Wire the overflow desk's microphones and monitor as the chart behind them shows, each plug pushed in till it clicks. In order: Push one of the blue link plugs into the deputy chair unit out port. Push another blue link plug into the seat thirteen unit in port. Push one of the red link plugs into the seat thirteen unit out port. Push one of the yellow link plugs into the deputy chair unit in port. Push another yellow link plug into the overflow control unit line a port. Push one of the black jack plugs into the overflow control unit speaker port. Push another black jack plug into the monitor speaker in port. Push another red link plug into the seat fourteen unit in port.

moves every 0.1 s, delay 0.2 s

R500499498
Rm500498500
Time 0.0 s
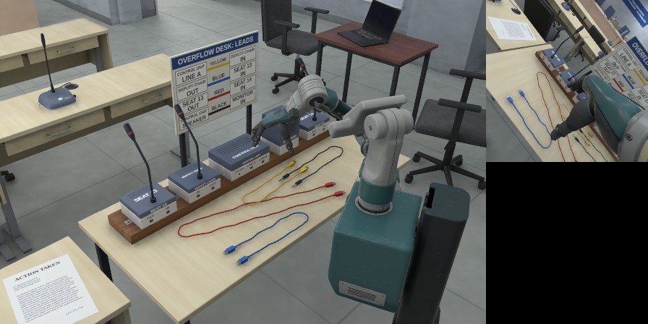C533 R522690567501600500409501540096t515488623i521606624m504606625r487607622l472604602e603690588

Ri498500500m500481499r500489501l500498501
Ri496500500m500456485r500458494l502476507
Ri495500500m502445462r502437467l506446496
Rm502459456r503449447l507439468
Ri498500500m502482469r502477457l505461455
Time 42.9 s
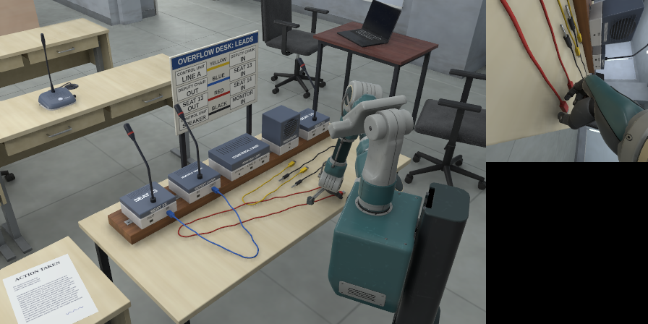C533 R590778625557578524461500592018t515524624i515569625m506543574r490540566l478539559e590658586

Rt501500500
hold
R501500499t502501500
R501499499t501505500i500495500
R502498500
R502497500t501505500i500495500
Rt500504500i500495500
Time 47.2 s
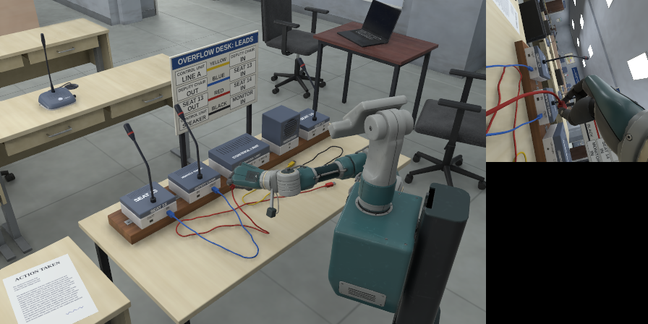C533 R489735579461566565411456491003t517534624i518558625m506545563r490543556l478542551e607714581

R462499474501482489500
R464499476501483489500
R465500477501484488500
R465500478501484488500
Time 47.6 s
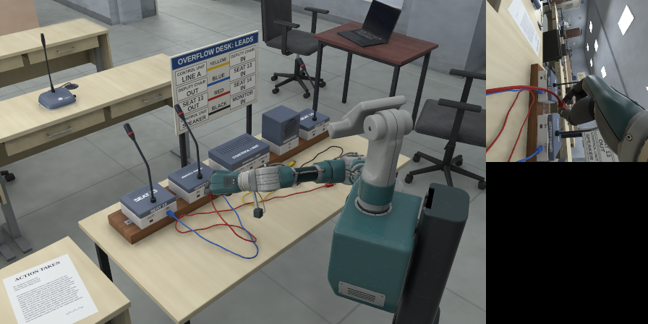C533 R471735567456569557411468468003t518534624i518558625m506545563r490543556l478542551e589720581

R464502478502484488500
R462503479503484489500
R460509482504484489500
R458516488504485490500
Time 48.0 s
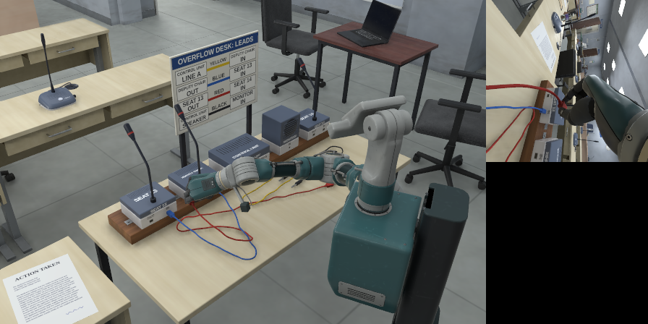C533 R457736559456575549416484449003t518534624i518558625m506545563r490543556l478542551e571718581

R462524496503488492500
R470528506502493496500
R480528512
R488524512500500500500
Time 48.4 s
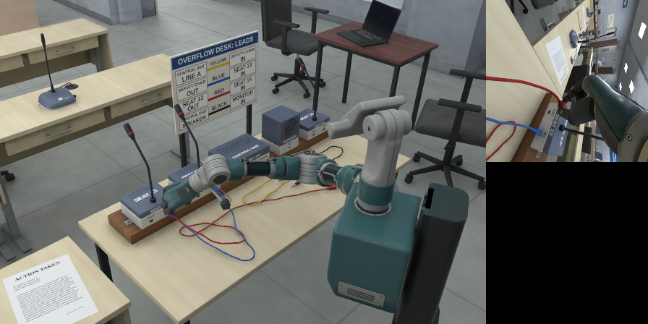C533 R440742554458579544427499432003t518534624i518558625m506545563r490543556l478542551e554716576

R493516508500500500500
hold
R499501500
R501499499
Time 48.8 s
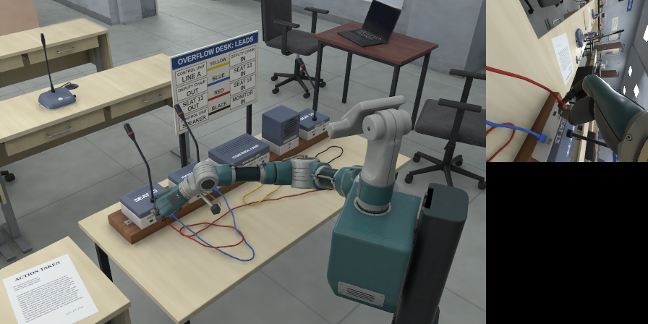C533 R434752558458579544428500430003t518534624i518558625m506545563r490543556l478542551e550718573

hold
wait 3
R501499500
hold
hold
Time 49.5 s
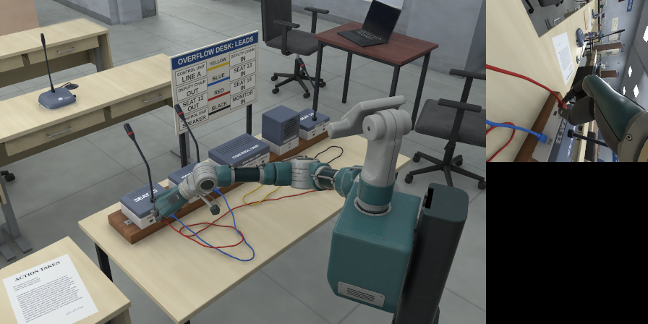C533 R433752559458579544428500430003t518534624i518558625m506545563r490543556l478542551e550718573

hold
R495518502499499502500e499504497
R490534505498499504500
R489535508498499504500
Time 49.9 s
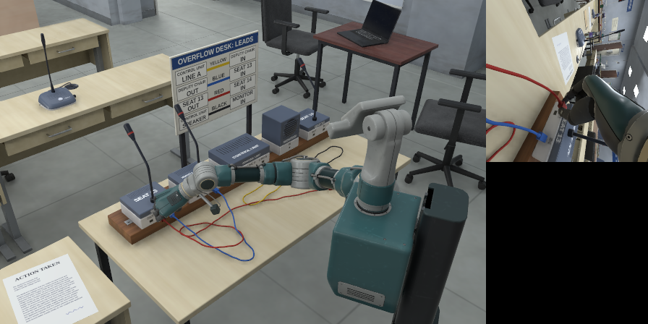C533 R433752559458579544428500430003t518534624i518558625m506545563r490543556l478542551e550718573

R490519507
R493506506
R496501503
R498499501
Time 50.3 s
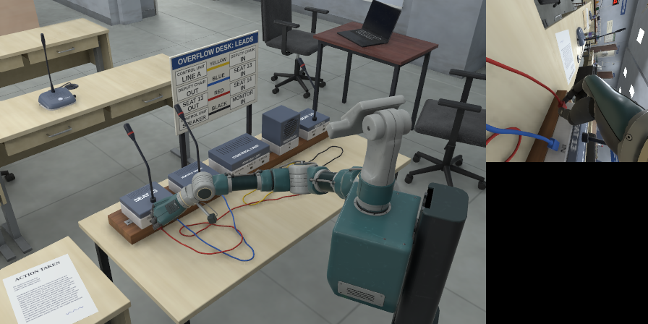C533 R429763562453578541429495430003t518534624i518558625m506545563r490543556l478542551e548721570

hold
hold
hold
R501498499502499499500
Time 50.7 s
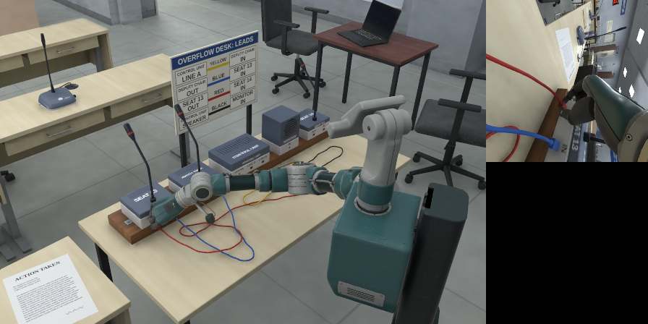C533 R428764564453578541429495430003t518534624i518558625m506545563r490543556l478542551e547721570

R502498500504499498500
R501498500503499498500
R500500500
R498500501
R498500501
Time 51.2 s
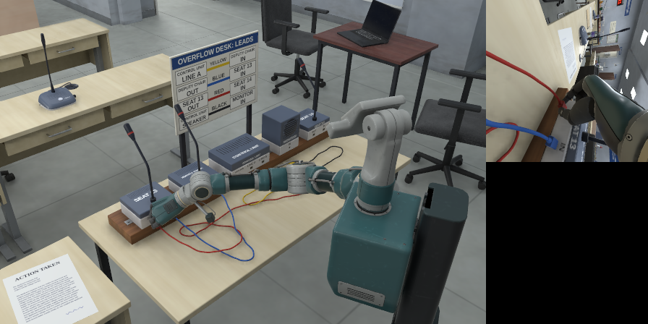C533 R428764564454578544430499429003t518534624i518558625m506545563r490543556l478542551e547720570

hold
hold
hold
R500499500t504535482i505466480
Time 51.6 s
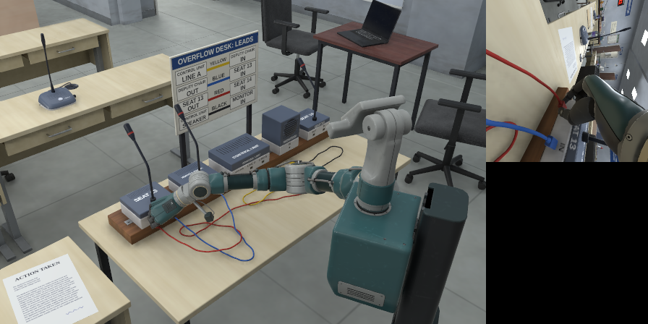C533 R427764565455578543430499428003t518534624i518558625m506545563r490543556l478542551e546720570

R500499501t505541476i507460474
R499499503500499500500t505543475i508458473
R498499505
R497499508500498500500t505541476i510457472
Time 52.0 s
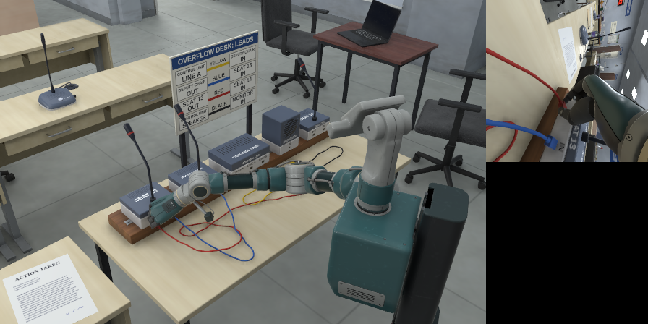C533 R427764565455578543430499428002t518534624i516558625m506545563r490543556l478542551e546720570

R496499510501498501500t504539477
R495499511501498501500t502536479i511453470
R495500512t501532481i512451468
R494500514501499500500t499531483i512450468
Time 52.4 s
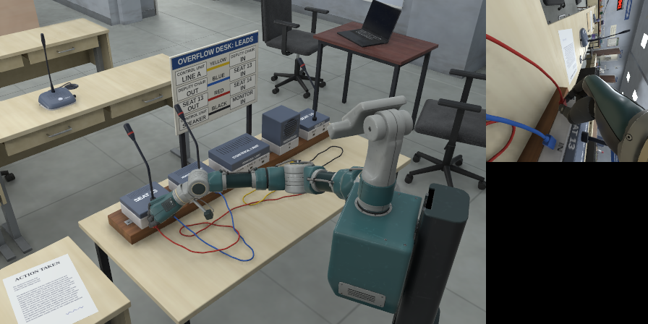C533 R426764566453578541433499426000t521541622i515564626m506545563r490543556l478542551e545719569

R494501514501499500500t499533480i511451471
R494501514
hold
R496501506501503501500
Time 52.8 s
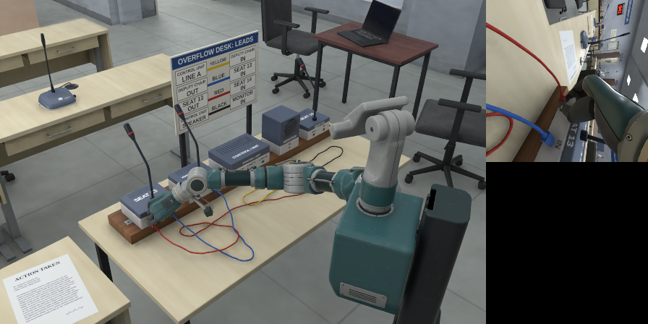C533 R425763567452578540435499424000t525545620i515566626m506545563r490543556l478542551e543719568

R497501501501504501500
R497501501
R497501502500503501500
hold
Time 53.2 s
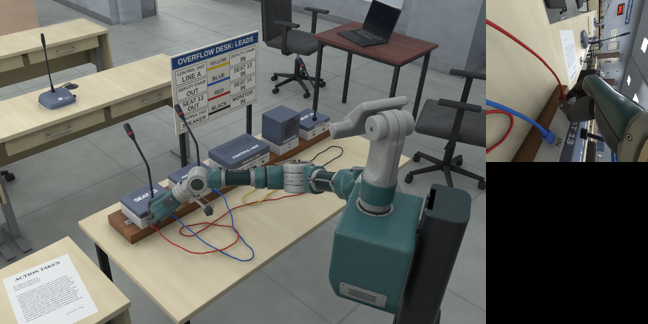C533 R425763568453578541435500424000t526547619i514568626m506545563r490543556l478542551e543719569

hold
R500500500t496525485i511450473
R502500497t495521489i509454478
R505501495t495519491i509457481
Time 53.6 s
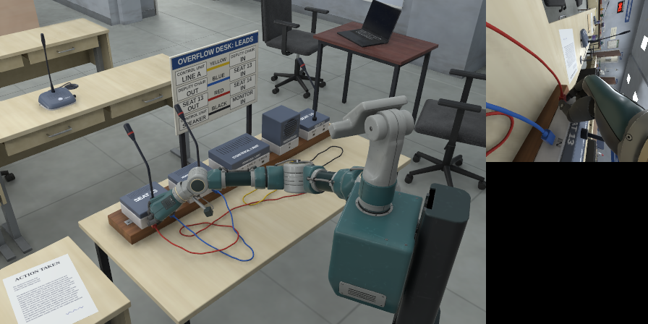C533 R426763568453578541434499425000t526547619i514568626m506545563r490543556l478542551e544719569

R507500493t495517492i508459483
R507500492t496517491i507462484
R506499493t497519491i507465486
R503499496t496520490i506469487
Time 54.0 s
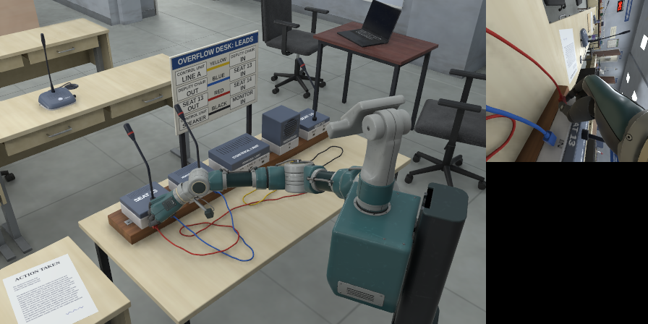C533 R426764567453578541433499426000t524543622i515566627m506545563r490543556l478542551e545719570

Rt495520491i505471488
Rt495519491
hold
Rt496519491i504472488
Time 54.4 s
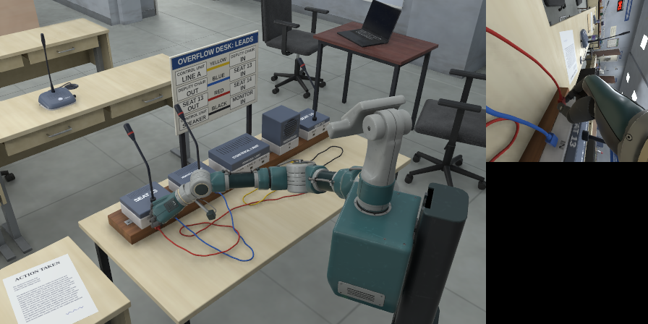C533 R428764565453578542433499426000t525541622i515563627m506545563r490543556l478542551e547720570

Ri503472489
hold
hold
hold
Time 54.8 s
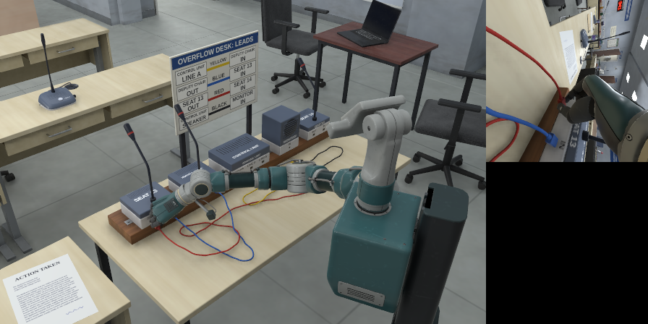C533 R428764565453578542433499426000t524540622i515563627m506545563r490543556l478542551e547720570

Rt497520491i505473490
R501499498501499500500
R501499498504496499500
R502498499506492499500
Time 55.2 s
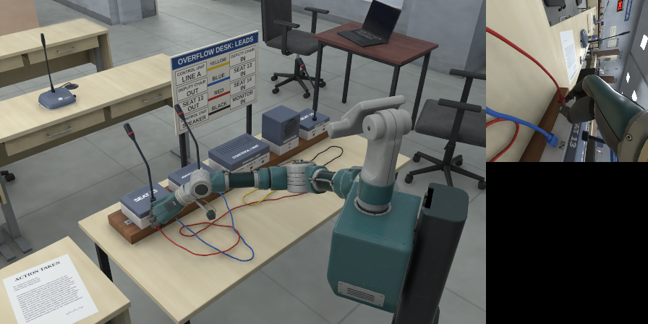C533 R428764565453578542433499426000t525541622i515563627m506545563r490543556l478542551e547720570

R501498499506491499500
R501498499506491498500t498521490i505474490
R501498498506491498500
R501498499505492498500t497520491i503473489
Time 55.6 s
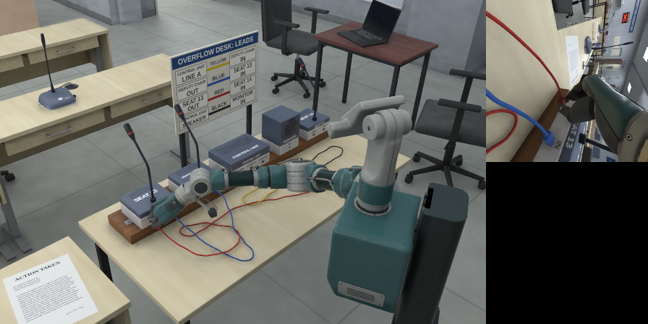C533 R428763565450576542440505420000t525541622i515563627m506545563r490543556l478542551e546719571

R501499499503495499500i497470488
hold
Rt499521490i505474491
hold
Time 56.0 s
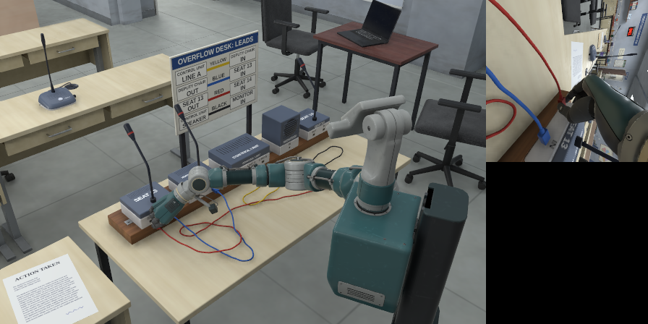C533 R428763565448574542448512415000t525541622i515563627m506545563r490543556l478542551e545717571

hold
Rt496520491i502473489
hold
hold
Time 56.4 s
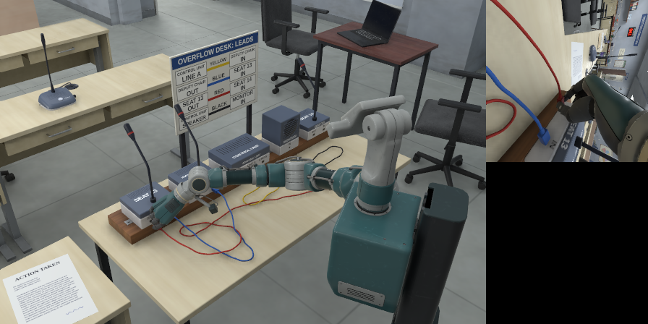C533 R428763565448574542448512415000t527542621i519564628m506545563r490543556l478542551e545717571

hold
R508501489
R515504479t494515493i503478492e512502506
R523510470t494513495i503481494
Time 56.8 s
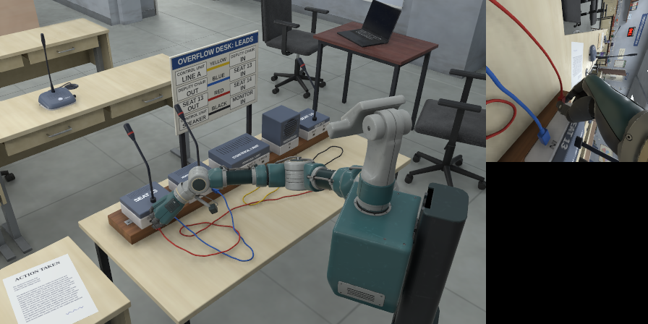C533 R428763565448574542448512415000t529543621i515563627m506545563r490543556l478542551e545717571

R524514467t494511495i503483494
R520518471t493509497i503483495
R513518480t492509497i502484495
R508515488t492508497i502485495
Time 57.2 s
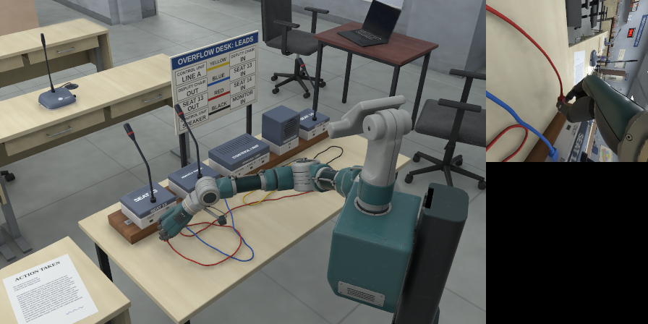C533 R437768553448574542448511415000t528542621i515563627m506545563r490543556l478542551e551720573

R505510492
R503504495t494509497
Rt495509497i502485496
hold
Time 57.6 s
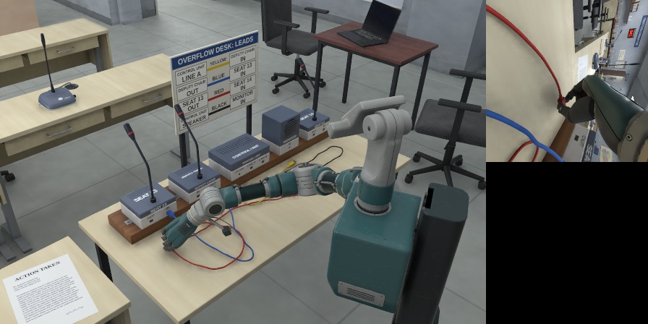C533 R440773549448574542448511415000t524540622i515563627m506545563r490543556l478542551e553723572

hold
Rt497510496
R500501499
R500502499
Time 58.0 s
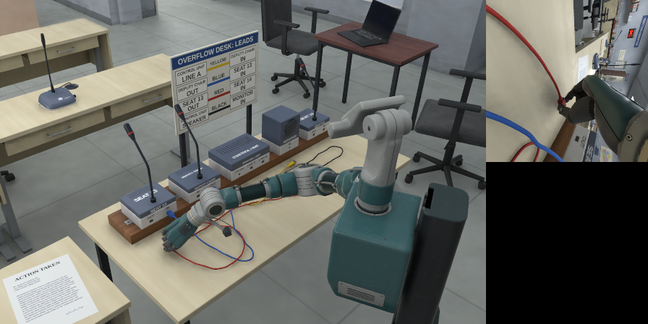C533 R440773549448574542448511415000t523539623i515564627m506545563r490543556l478542551e554723572

R501503499
R501502499
R501503499
R501503499
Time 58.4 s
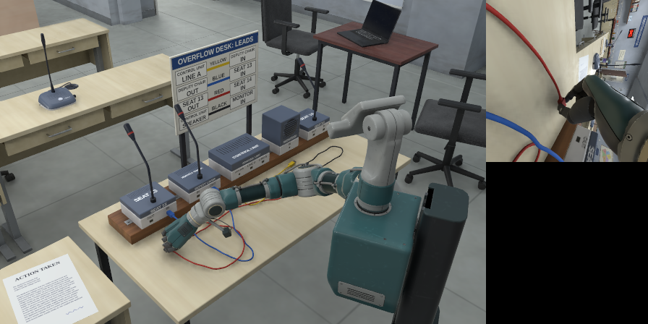C533 R440774549448574542448511415001t523539623i515563627m506545563r490543556l478542551e554724572

hold
hold
hold
Rt498506498i501491498
Rt500501500i500498500
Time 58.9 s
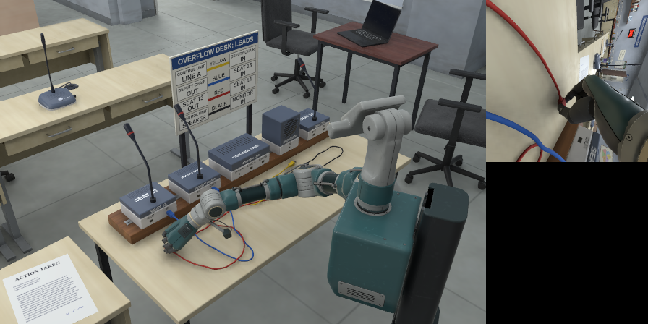C533 R440775549448574542448511415001t523539623i515563627m506545563r490543556l478542551e554724572

Rt500499500i500501500
Rt500498500i500501500
Rt500498500i500501499
Rt500498500i500502499
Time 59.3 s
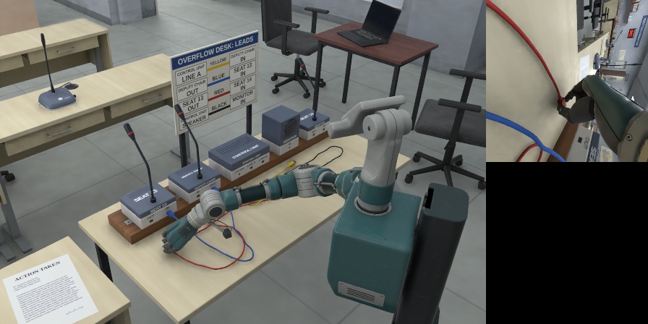C533 R440775549448574542448511415003t523537623i515565627m506545563r490543556l478542551e554724572

Rt498491501i500507499m500499503r500499502l500499502
Rt495490501i500506499r500499504l500499503
Rt494491501i500503499m500499507r500497505l501498506
Rt495495501i500499500m500499507r500499506l500499504
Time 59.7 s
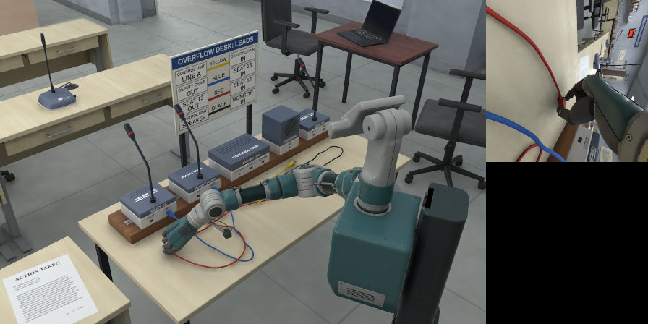C533 R440775549448574542448511415010t522532623i515570626m506544564r490542557l478541552e554724572

Ri500498500m500500507r500500504
Rt498499500m500499503r500501503l500500502
Rm500500502r500500502
hold
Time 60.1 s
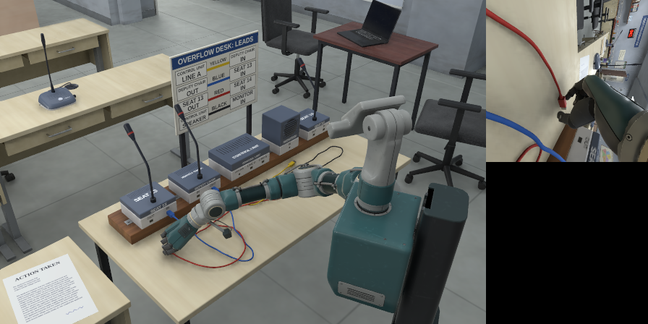C533 R440775549448574542448511415017t516525625i515570626m506543572r490541563l478540556e554724572

R500494498500502500500m500501501r500499501l501500502
R500482497498506500500r500499501
R501475495495511501500
R502479494493515501500
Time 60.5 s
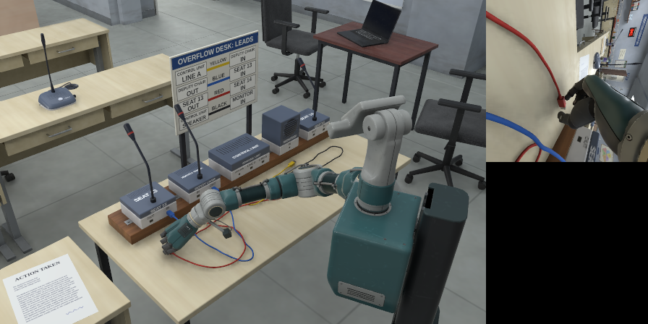C533 R440774549449575542447511416017t515525624i515570626m507543574r490540565l479539559e554724572

R502489493493515501500
R501494493494513502500
R501496496496509502500
hold
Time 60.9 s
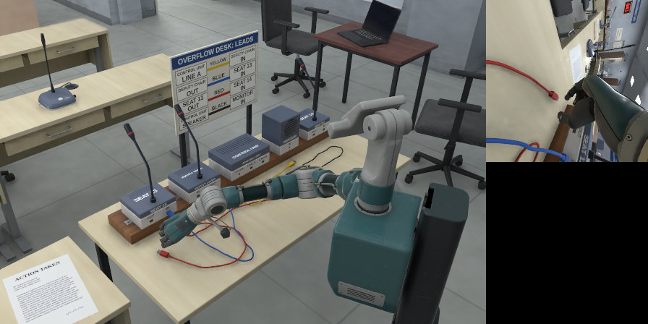C533 R440767547456578544432503427017t515525624i515570626m507544574r490540566l479539559e554726571

hold
R500500498
hold
hold
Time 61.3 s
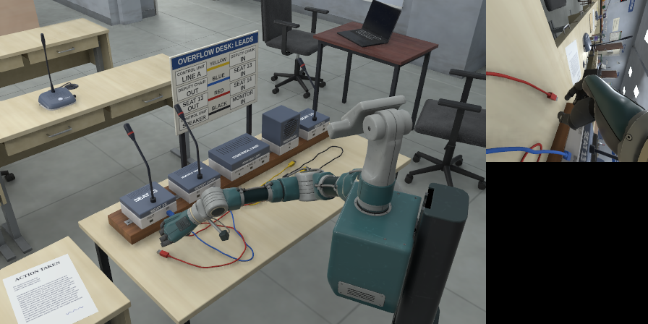C533 R441767547457579545428500431017t515525624i515570626m507544574r490540566l479539560e555727570

hold
R500501497500496500500
R499503495500492500500
R498506494500487500500
R497508493500484500500
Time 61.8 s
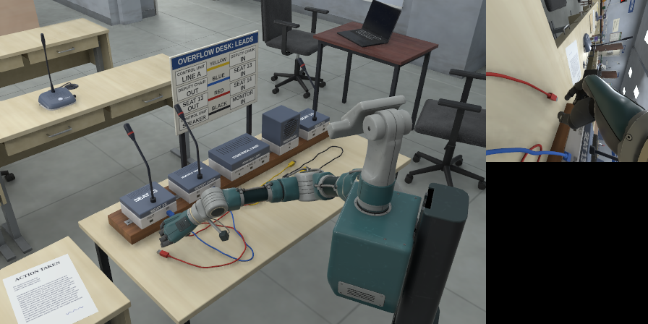C533 R440767546457579545428500430017t515525624i515570626m507544574r490540566l479539560e554727570

R497513492500482499500
R497515492500483500500
R499517494499489500500
R500515497499495500500
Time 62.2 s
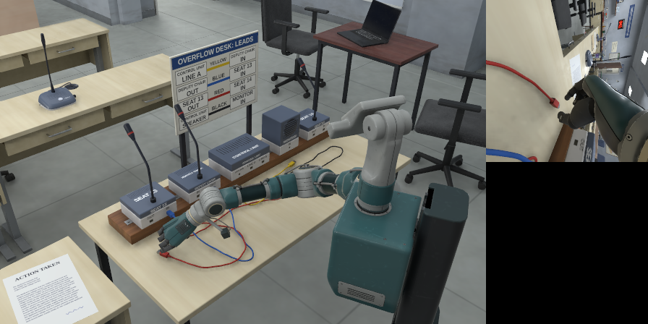C533 R439771543449579534445501416017t515525624i515570626m507544574r490540566l479539560e553724571

R501512498500498500500
R500507498
R501504499
hold
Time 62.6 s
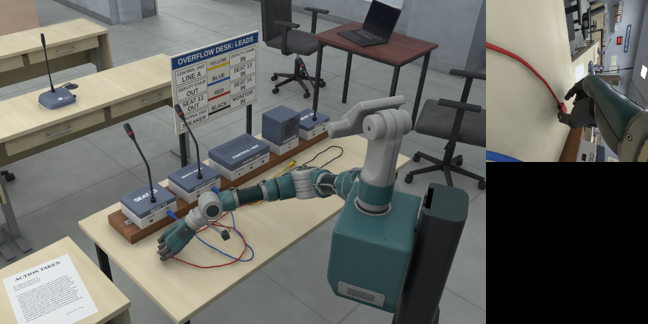C533 R438777542446579528454500411017t515525624i515570626m507544574r490540566l479539560e552725570

R501500499t500499500
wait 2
R499499500t500504500i500494500
R498498500
Rt500504500i501493500
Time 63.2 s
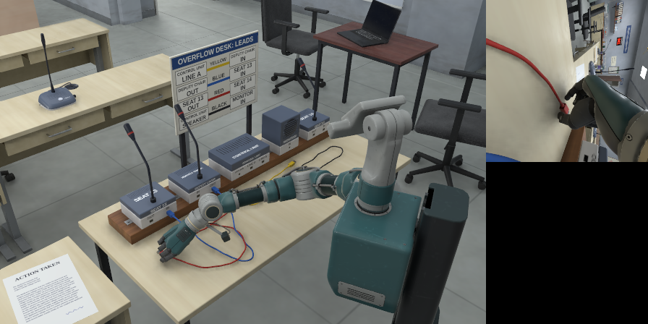C533 R438778542445579528454500411018t515524624i515570626m507544574r490540566l479539560e552725570

Rt500504500i501493500
Rt500504500i501494500
Ri501494500
Rt500504500i501494500
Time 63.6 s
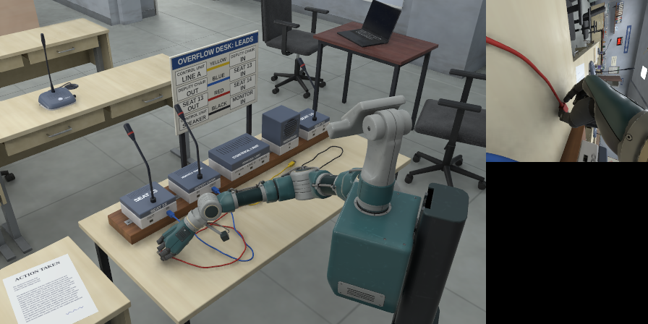C533 R437777542445579528454500411009t515529624i516562626m507544574r490540566l479539560e551725570

R500498499t500504499i501493498
R500489500t501514496i502485494m500500498r500501498l500500498
R500476500500501500500t502523491i504477489m500500497r500500497e499488507
R500459500t502526490i504477489m500500497r500500497l501500497
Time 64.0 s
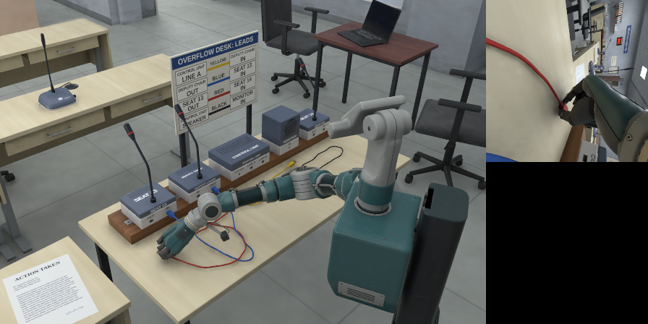C533 R437777542445579528454500411006t515530625i516558627m507544574r490540566l479539560e551725570

R501451501500503500500t503527490i505476489m500500497r500500497
R501453506500507500500t503526490m500500497r500500497l501500498
R501464511500512500500m500500497r500500497l500500498
R502478515500517500500m500500497r500500497l500500498
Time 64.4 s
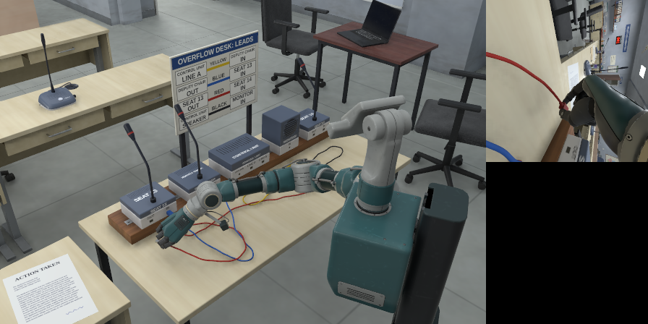C533 R437764543446579529453500412004t515532624i516557625m507544570r490540562l479539557e552719573

R501488517500518500500
R497495519500516500500m500500497r500501497l500501498
R490496522500512500500
R486498520
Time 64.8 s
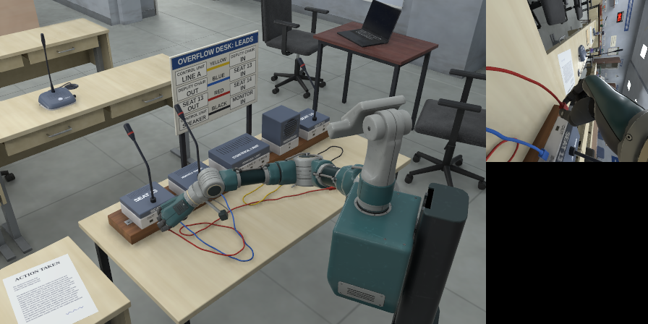C533 R438754549453579539436500423003t515532624i516557626m507544567r490540559l479540554e553716575

R486499516501502500500m500501497r499501499l500501498
R492499508
hold
Rr500502499
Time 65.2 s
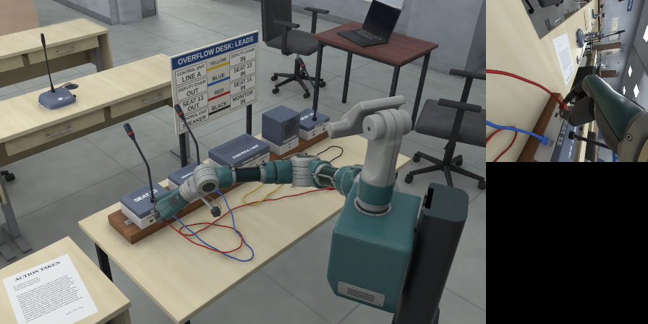C533 R434753558458579544428500431004t515532624i516557626m507545564r490541557l479541552e549716574

R501499499
hold
R498510501498501500500
R495528503496502501500
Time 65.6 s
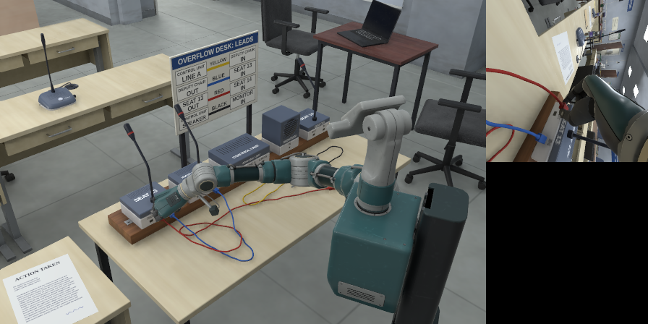C533 R433753559458579545428500431004t515532624i516557626m507545562r490543556l478541551e549716574

R493536506495502501500
R492526507496501501500
R493511506
R495503504
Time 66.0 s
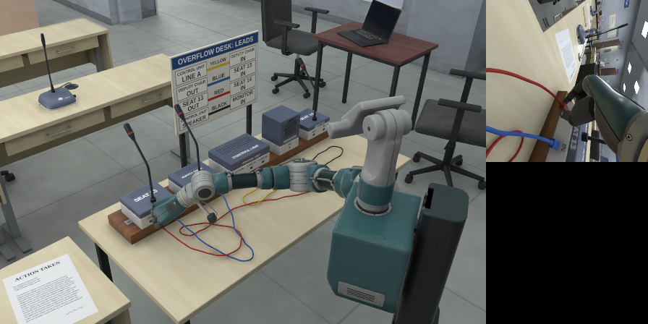C533 R430763561458581541426496432004t515532624i516557626m507545562r490543556l478541551e548719572

R497500502
hold
hold
hold
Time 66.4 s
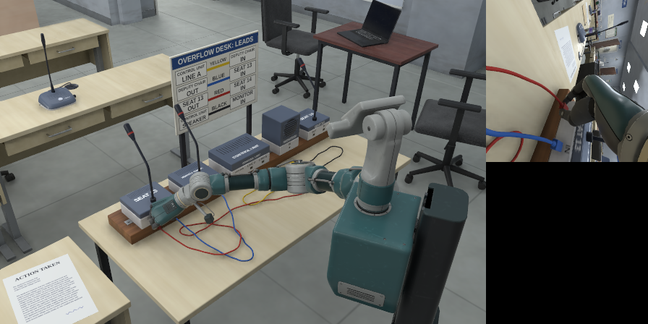C533 R428765563458581540426495432004t515532624i516557626m507545562r490543556l478541551e546720570

R501498499501499499500
R502498499502499498500
R501498500
R499499500
R498499501
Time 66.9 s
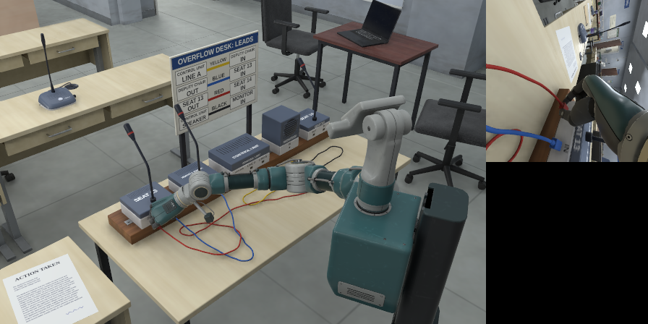C533 R428764563459581541427497432004t515532624i516557626m507545562r490543556l478541551e546719570

R498499501
Rt505526490
hold
R501499499
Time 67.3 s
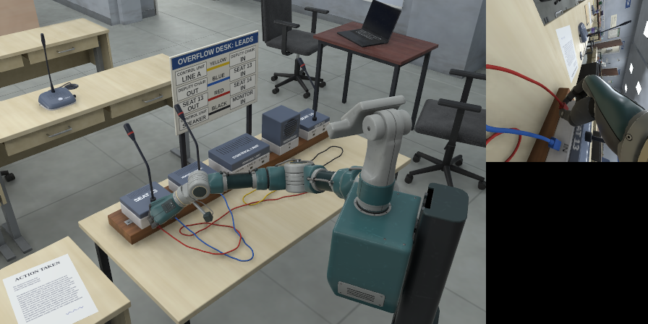C533 R428764564459581541427497432004t515532624i516557626m507545562r490543556l478541551e545719570

hold
hold
hold
R499499501t504528488i506473487
R498499503t504530487i506471486
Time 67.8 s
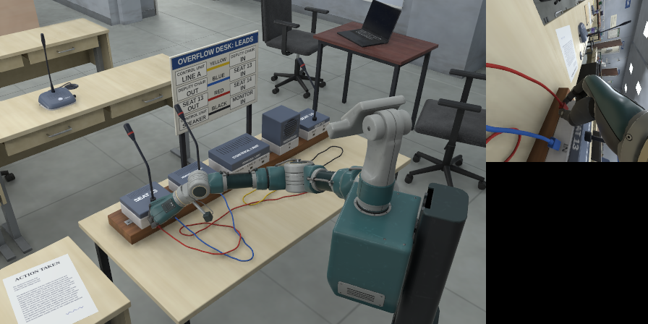C533 R427764564459581541427497432004t516532624i516557626m507545562r490543556l478541551e545719570

R497499504i506471485
R497499505500500500500t504530487
R498499505
hold
